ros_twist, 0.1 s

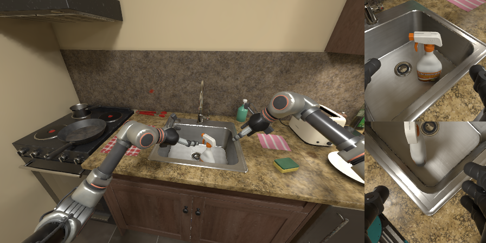R 730 -151 1098, 33 42 -85, 79 -61 0, 90, tips 0 -55 145, 23 53 147, 0 53 146, -23 53 147. L 671 102 1099, 72 -55 -42, -64 -76 -9, 110, tips 0 65 145, 23 -102 129, 0 -62 147, -23 -102 129. Base. Camera 139 17 1481, 85 17 -49, 19 -98 0

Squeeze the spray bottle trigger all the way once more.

right_twist: {linear: {x: 0.003, y: 0.001, z: 0.001}, angular: {x: 0.00, y: 0.00, z: 0.00}}
right_gripper: {position: 0.090}
right_thumb: {thumb_x: 0.000, thumb_y: 0.000, thumb_z: 0.000}
right_index: {index_x: 0.000, index_y: 0.000, index_z: 0.000}
right_middle: {middle_x: 0.000, middle_y: 0.000, middle_z: 0.000}
right_ring: {ring_x: 0.000, ring_y: 0.000, ring_z: 0.000}
left_twist: {linear: {x: 0.000, y: 0.000, z: 0.000}, angular: {x: 0.00, y: 0.00, z: 0.00}}
left_gripper: {position: 0.110}
left_thumb: {thumb_x: 0.000, thumb_y: 0.000, thumb_z: 0.000}
left_index: {index_x: 0.000, index_y: 0.000, index_z: 0.000}
left_middle: {middle_x: 0.000, middle_y: 0.000, middle_z: 0.000}
left_ring: {ring_x: 0.000, ring_y: 0.000, ring_z: 0.000}
cmd_vel: {linear: {x: 0.000, y: 0.000}, angular: {z: 0.00}}
